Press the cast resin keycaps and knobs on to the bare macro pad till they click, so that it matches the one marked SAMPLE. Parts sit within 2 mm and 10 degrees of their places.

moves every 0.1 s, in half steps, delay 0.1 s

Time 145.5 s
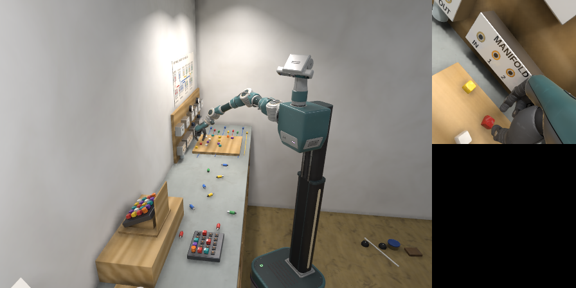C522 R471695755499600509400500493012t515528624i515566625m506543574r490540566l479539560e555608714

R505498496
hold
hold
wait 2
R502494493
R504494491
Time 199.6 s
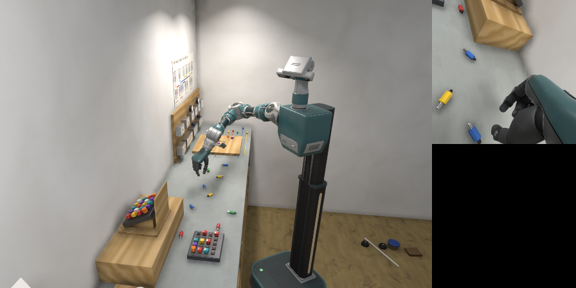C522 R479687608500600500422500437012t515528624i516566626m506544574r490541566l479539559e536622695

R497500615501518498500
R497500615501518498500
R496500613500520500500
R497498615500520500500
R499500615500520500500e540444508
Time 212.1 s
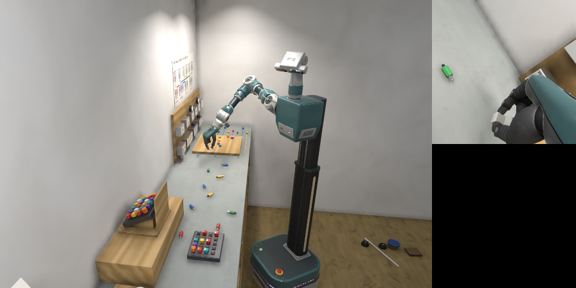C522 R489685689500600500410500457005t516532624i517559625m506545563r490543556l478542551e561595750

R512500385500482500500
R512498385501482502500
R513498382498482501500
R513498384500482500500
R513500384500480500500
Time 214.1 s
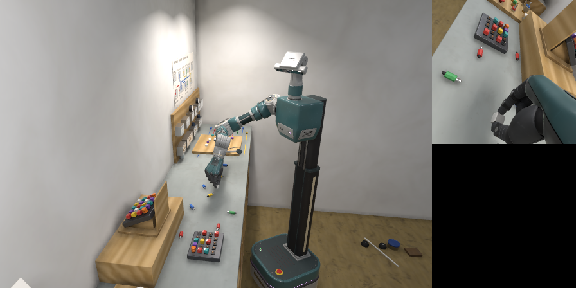C522 R500686569501600501457501410005t517532624i517559625m506545563r490543556l478542551e514648672

R514502386499482502500e502474394
R512506387498482501500e510472393
R511512389498482501500
R510516402498484501500
R511520420498486501500e527484418
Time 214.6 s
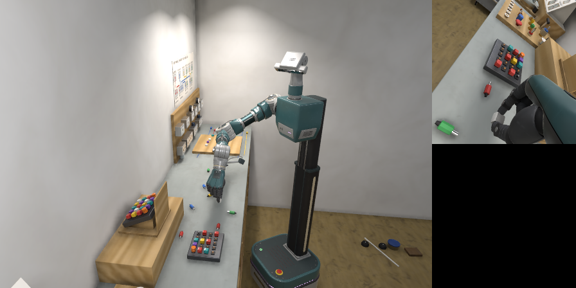C522 R502688539500600501472501404005t517532624i517559625m506545563r490543556l478542551e516643644

R507520450498492501500e516482446
R503518474499496502500e508486471
R500512494
R502504499
hold
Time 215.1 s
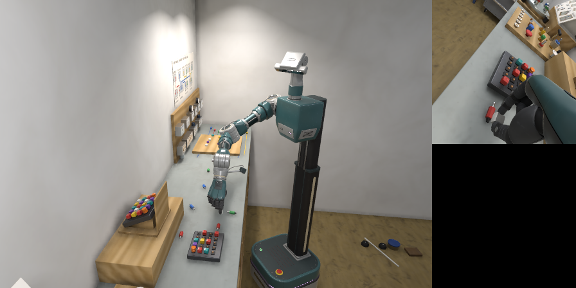C522 R503693526499600501479501402005t517532624i517559625m506545563r490543556l478542551e520640631

hold
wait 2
R501502504
R502502506
R501502504
hold
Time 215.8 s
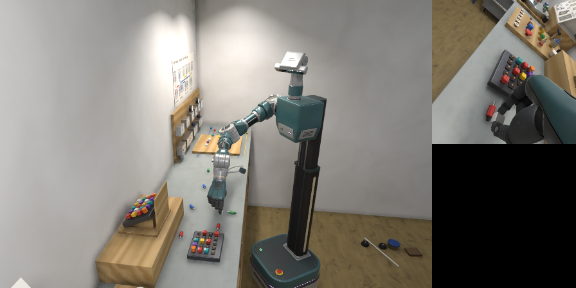C522 R503693527499600500479500402005t517532624i517559625m506545563r490543556l478542551e520640632

hold
hold
B502503500
B506510500
B513522500
R503502495502500499500 B521534500
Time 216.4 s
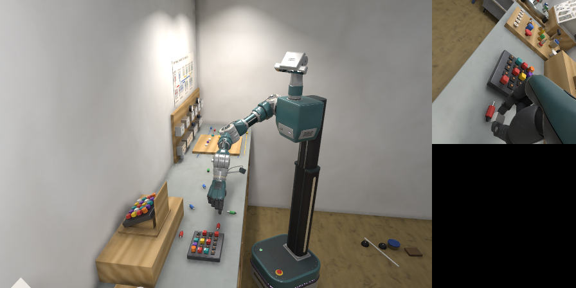C522 R503693526499600500479500402005t517532624i517559625m506545563r490543556l478542551e520640630

B527544500
B531551500
B533554500
B534554499
B532550499
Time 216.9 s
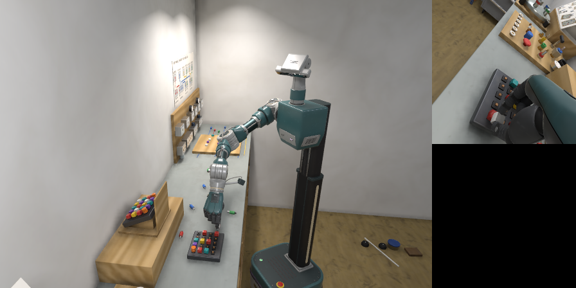C522 R499693499500600501479501402005t517532624i517559625m506545563r490543556l478542551e516640603

Rt501518494 B528544500
B522536500
B515525500
B508513500
hold
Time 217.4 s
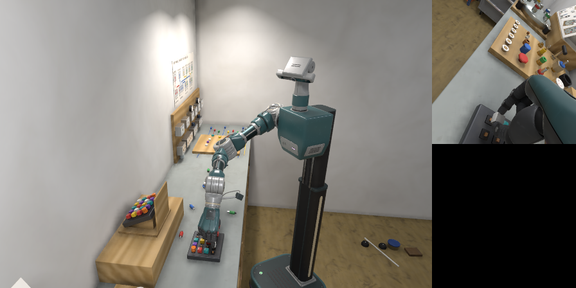C522 R495694473500600501479501402005t516532624i517559625m506545563r490543556l478542551e512640579

hold
hold
hold
hold
hold
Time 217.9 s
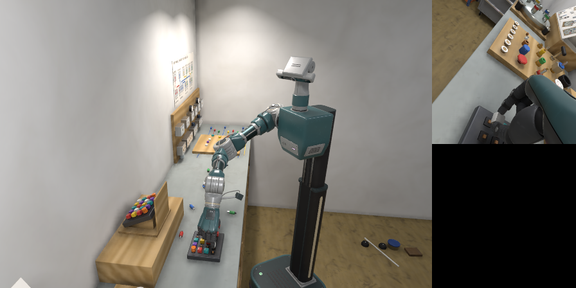C522 R495693474500600501479501402005t516532624i517559625m506545563r490543556l478542551e512640578

hold
R502498501
hold
hold
R500522500500496500500e503500495
R500540500498490501500e503500495
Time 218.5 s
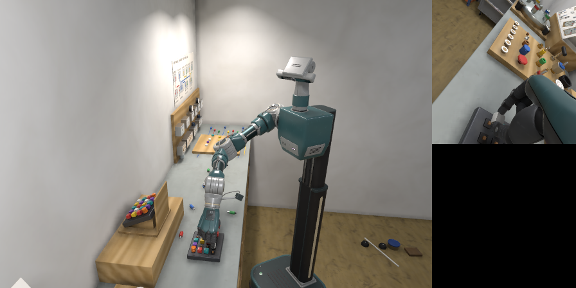C522 R495693473500600501479501402005t516532624i517559625m506545563r490543556l478542551e512640578

R500534500e503498495
R501516502e499494496
R502508501e499492496
R502508501e499494496
R502508499
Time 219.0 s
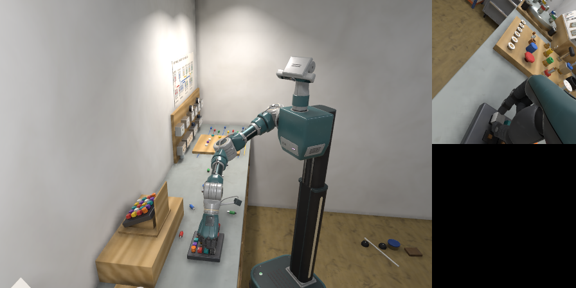C522 R495700473500600500483500401005t516532624i517559625m506545563r490543556l478542551e512639577

R502510499
R502508501
hold
R502502499
R502496499
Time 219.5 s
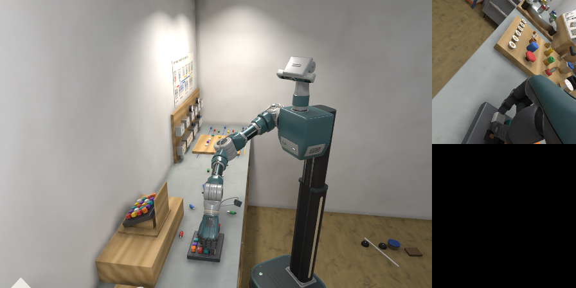C522 R495701473499600500483499401005t516532624i517559625m506545563r490543556l478542551e512639577

R502496499
R502496499
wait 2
Rt501509498i500492498
Rt500501500i500500501
Rt500499500i500501500
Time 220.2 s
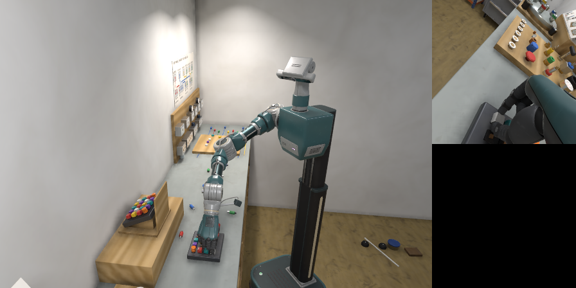C522 R495701473500600500483500401006t516531625i516559626m506545563r490543556l478542551e512639577

Rt500499499i500501499
Rt500499499i500502499
Rt500498500i500503500
Rt500497500i500503500
Rt500498500
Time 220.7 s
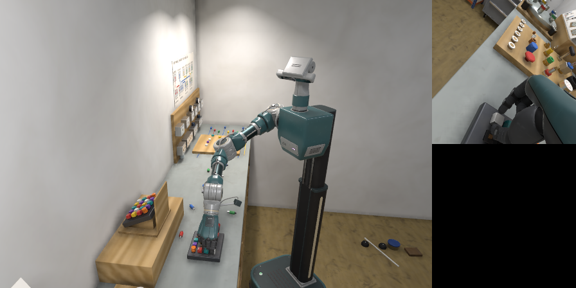C522 R494701473499600500483500401011t516528624i517562626m506545562r490543556l478542551e512639577

R502494501t499500500i499503500m500499505r500499502l500499501
R502484501i499502500m500499506r500498506l501498505
R501470512500502500500m500500506r500499505l500499504
R502456531500506500500i499500500m500498504r500499503l500499503
R500452558500512500500m500498504r500500502l501498503
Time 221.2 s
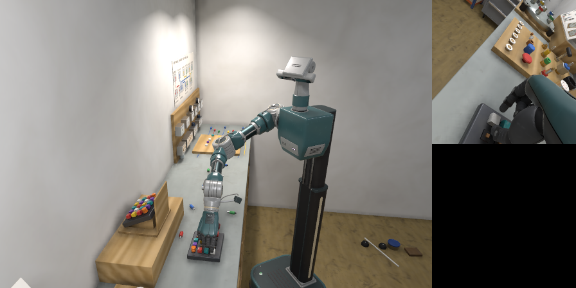C522 R495696474500600500482500402012t515527624i516566625m506544569r490541561l478540555e510638578

R497458588500516500500m500499504r500500502l501498503e456480589
R497470609502518499500m500501504r500500502
R497480617502518499500m500501502r500500502
R497488617501518498500m500501501r500500502l500501501
R497494615501518498500r500500502
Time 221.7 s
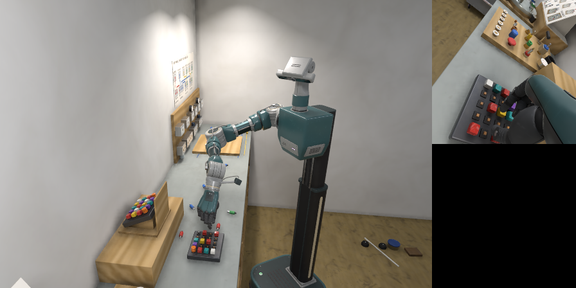C522 R493688499499600500468499405012t515527624i515566626m507543574r490541564l479538558e501634602

R497498615500518500500l500501501
R499502615502516499500e505498609
R499500615502516499500e511492607
R497500615502518499500e517488607
R497500615502518499500e526488607
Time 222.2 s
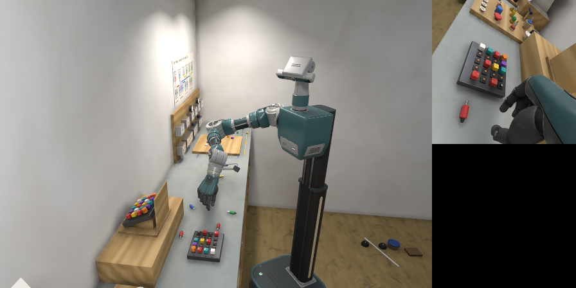C522 R492687530499600500453499412012t515527624i515566626m507543574r490541565l478539559e501634631

R497500615502518499500e532482607
R498500613502518499500
R498500613500518500500
R498498613500518500500
R497500615502518499500
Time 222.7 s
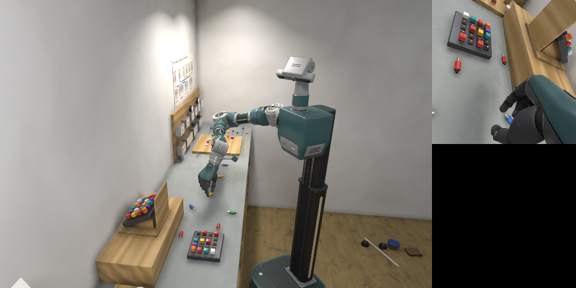C522 R491687560499600500439499421012t515527624i515566626m507543574r490541565l478539559e510630659

R496500613502516499500
R496500613502516499500
R499498615500518500500
R499498615500518500500
R499500615502518499500
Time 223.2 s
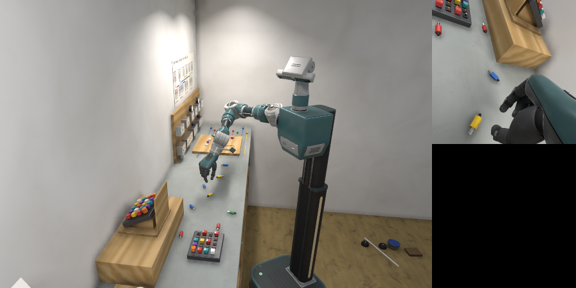C522 R490687591499600500427499431012t515527624i515566626m507543574r490541565l478539559e528620683

R496500613502518499500
R496500613499518498500
R496498613499518498500
R497498615500518500500e578450528
R498498613500518500500e574458521
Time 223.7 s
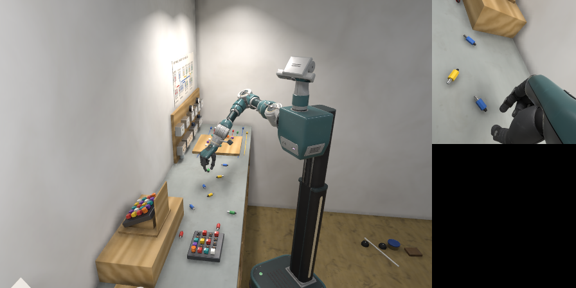C522 R489686621500600500417500444012t515527624i515566626m507543574r490541565l478539559e549605696

R496500613500518500500e566460515
R498500613502518499500e554454508
R497500615502518499500e544454502
R496500613500518500500
R496500613500518500500
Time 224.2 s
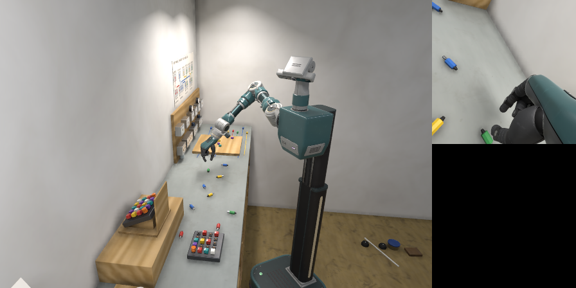C522 R487686652500600500409500458012t515527624i515566626m507543574r490541565l478539559e566593699

R498498613500518500500e517462493
R498498613502516499500e520484498
R496498611502516499500e529514507
R496500611500518500500e539534512
R496500611500518500500
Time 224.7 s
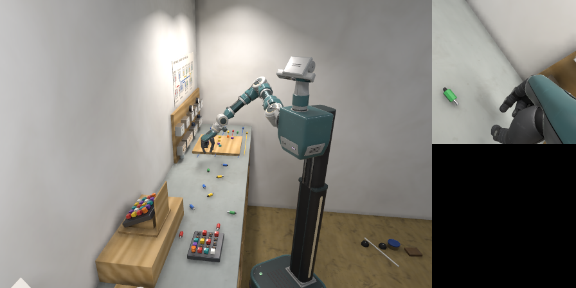C522 R486686682500600500404500473012t515527624i515566626m507543574r490541565l478539559e573587699

R496498611500518500500
R496498611502518501500
R496498611502518501500
R494500612502516499500
R494502612500516500500
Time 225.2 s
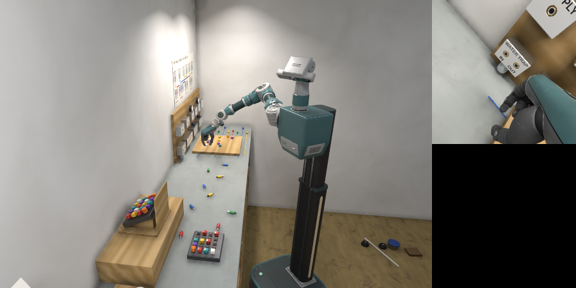C522 R485686712499600500401499489012t515527624i515566626m507543574r490541565l478539559e579597701

R494508612500518500500
R495512603502518499500
R495518587502514499500
R496520559502510501500
R496518532502508501500
